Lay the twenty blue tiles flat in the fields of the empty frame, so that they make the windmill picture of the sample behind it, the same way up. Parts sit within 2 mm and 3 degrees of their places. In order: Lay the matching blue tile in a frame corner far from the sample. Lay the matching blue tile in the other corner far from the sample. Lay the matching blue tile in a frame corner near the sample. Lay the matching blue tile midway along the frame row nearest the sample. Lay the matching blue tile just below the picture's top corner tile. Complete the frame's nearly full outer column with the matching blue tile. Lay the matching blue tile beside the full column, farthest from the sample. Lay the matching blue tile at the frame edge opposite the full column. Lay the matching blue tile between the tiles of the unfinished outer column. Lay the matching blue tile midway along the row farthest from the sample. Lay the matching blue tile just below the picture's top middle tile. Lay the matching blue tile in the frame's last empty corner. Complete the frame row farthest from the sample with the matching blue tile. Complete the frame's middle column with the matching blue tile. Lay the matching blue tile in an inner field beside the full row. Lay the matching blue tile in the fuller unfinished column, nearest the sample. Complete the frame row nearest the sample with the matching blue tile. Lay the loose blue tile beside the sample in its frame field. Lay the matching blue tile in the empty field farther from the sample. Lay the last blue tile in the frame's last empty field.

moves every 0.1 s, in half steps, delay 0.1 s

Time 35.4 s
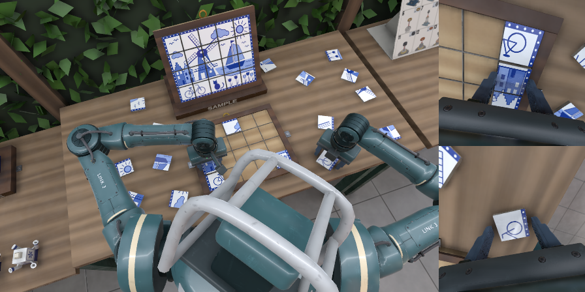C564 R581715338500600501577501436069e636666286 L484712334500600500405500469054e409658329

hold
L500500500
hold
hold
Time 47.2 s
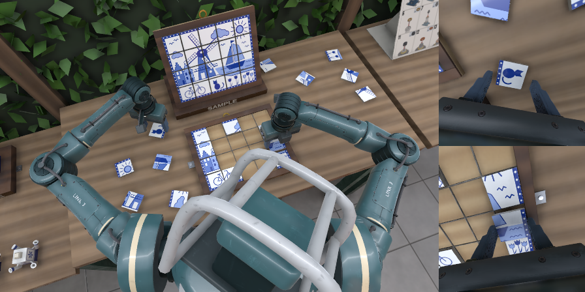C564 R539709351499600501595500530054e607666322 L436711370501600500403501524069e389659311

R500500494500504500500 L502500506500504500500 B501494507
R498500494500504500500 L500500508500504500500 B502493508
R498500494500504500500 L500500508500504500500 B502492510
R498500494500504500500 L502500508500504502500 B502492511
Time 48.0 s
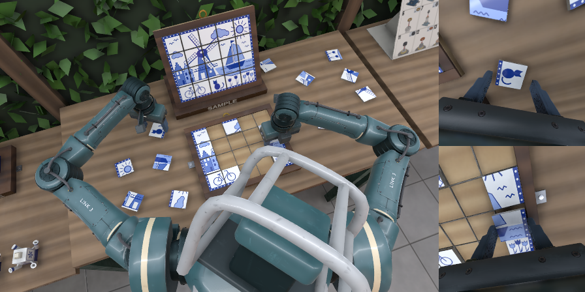C564 R539709351499600501595500530054e610666328 L436710370500600500403500524069e394659308

R496500490500506500500 L502500512500506500500 B502487516
R496500488500506500500 L500500514500506500500 B503487517
R496500488500506500500 L500500514500506500500 B503486518
R496500488500508500500e502494500 L502500514500508500500 B503485518
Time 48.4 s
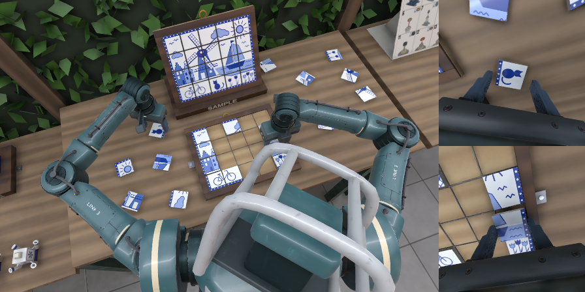C564 R539709351499600501595500530054e611666333 L435711370500600500403500524069e398659305

R496498488500508500500 L502500514500508500500 B503484519
R496498488500508500500 L502500516500508500500 B503484520
R494500488500508500500 L500500516500508500500e508494510 B503484520
R494500486500508500500 L500500516500508500500e510490514 B503484521
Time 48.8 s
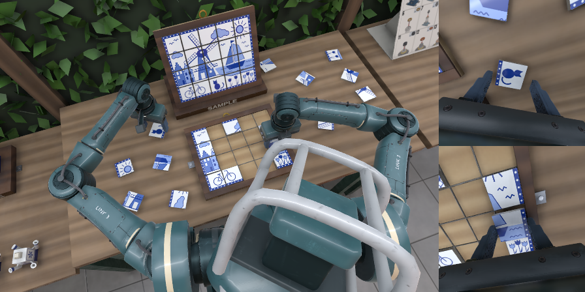C564 R539709351499600501595500530054e613666340 L435711370501600500403501524069e403660302

R496500486500508500500 L502500518500508500500e510494514 B504483521
R496500486500508500500 L502500518500508500500 B504483521
R494500486500510500500 L502500516500510500500 B504483521
R494500486500510500500 L500500516500510500500 B503483522
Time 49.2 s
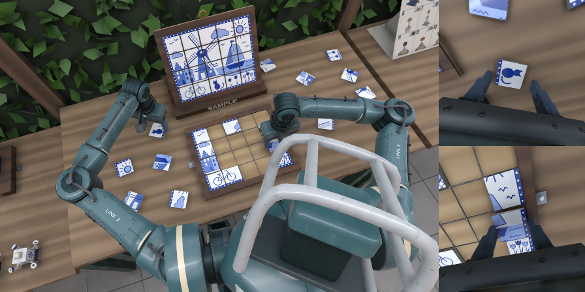C564 R538709351499600501595500530054e613666348 L435711370501600500403501524069e409658300

R494500486500508500500 L502500516500508500500 B503482522
R496500486500508500500 L502500518500508500500 B503482522
R496500486500508500500 L502500518502508502500 B504483522
R496500486500508500500 L502500516502508500500 B504483522
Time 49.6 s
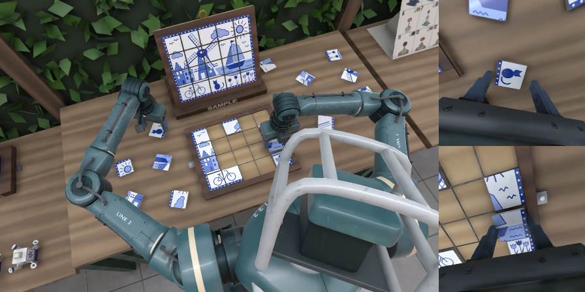C564 R538709351499600501595500530054e613666356 L435711370501600500403501524069e415658298

R496500486500508500500 L500500516500508500500 B503483521
R496500486500508500500 L500500516500508500500 B503483521
R494500486500508500500 L502500516500510500500 B503484520
R494500486500508500500 L502500516500508500500 B503484520
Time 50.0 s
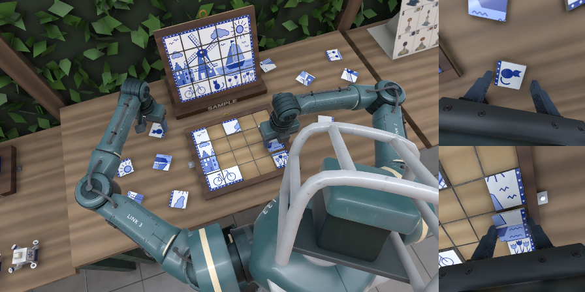C564 R538709351499600501595500530054e611666364 L435711370500600500403500524069e421658296

R496500486500508500500 L502500516500508500500 B503484519
R498498488500508500500 L502500514500508500500 B503485519
R496500490500508500500 L500500514500508500500 B503486518
R494500488500508500500 L500500514500506500500 B503486518
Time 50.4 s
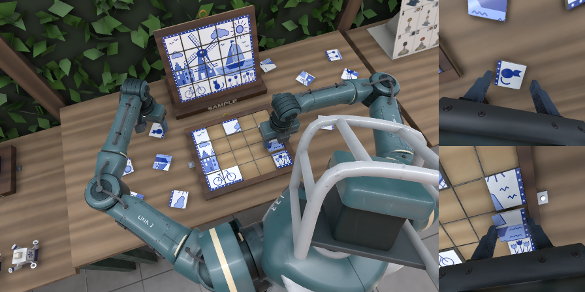C564 R538709351499600501595500530054e609666371 L435711370501600500403501524069e427659295

R496500488500506500500 L500500512500506500500 B503487517
R498500490500506500500 L502500512500506502500 B502488515
R496500490500506500500 L500500510500506500500 B502488514
R496500492500504500500 L502500510500506500500 B502489513
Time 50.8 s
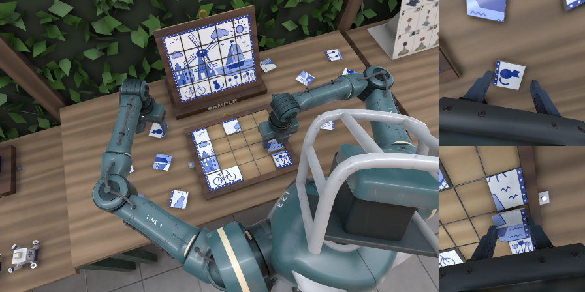C564 R538709351499600501595500530054e607666377 L434711370500600500403500524069e432659295

R498500492500504500500 L500500510500504500500 B502490513
R498500492500504500500 L500500510500504500500 B502491511
R498498492500504500500 L500500508500504500500 B502492510
R498500496500504500500 L502500508500504500500 B501493509
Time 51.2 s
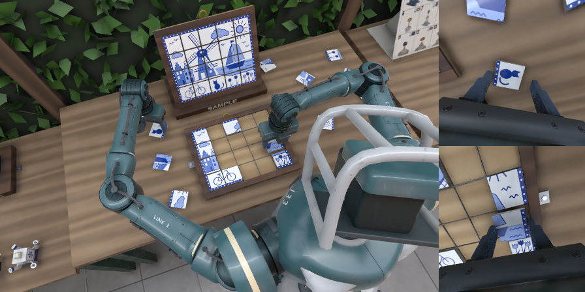C564 R538709350499600501595500530054e605666381 L434711370501600500403501524069e436659295

R498500496500504500500 B501494508
R498500496 L500500504500502500500 B501495507
R498500496500502500500 B501496505
L500500504500502500500 B501497504
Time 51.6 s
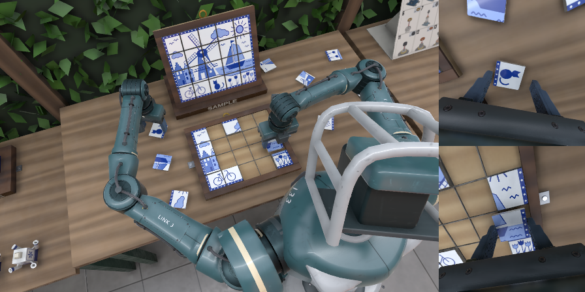C564 R537709351499600501595500531054e604666384 L434711370501600500403501524069e438659295

B500498502
hold
L500500500
hold
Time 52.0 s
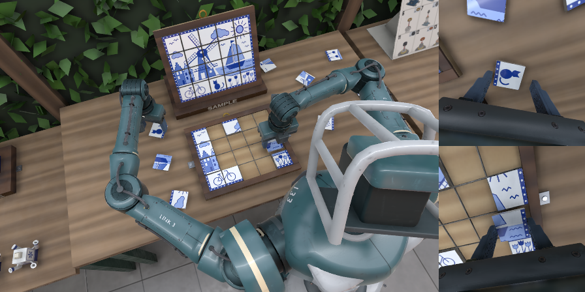C564 R537709351499600501595500530054e603666385 L435711370501600500403501524069e439659295

hold
R506504500498498500500 L506508502500498500500
R512510502 L510514502
R512514502498498502500 L510520502500498500500
R508514500 L506518502
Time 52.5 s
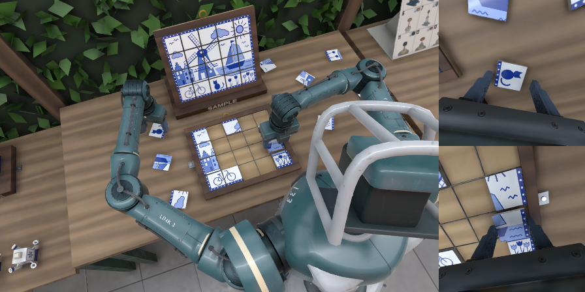C564 R539710351499600500595501531054e605667385 L436712370501600500403501523069e439659295

R504510500500498500500 L502516502
R502506502 L500512500
R502504502 L500508500
R502502500500500500515 L500504500500500500479
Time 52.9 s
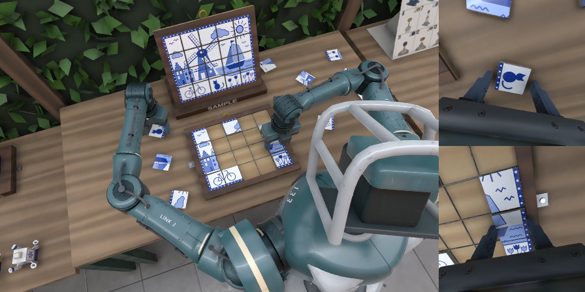C564 R540712351499600500595501532054e607668385 L436715370500600500403500523069e439661295

R500502500
hold
hold
R502500500 L500498500
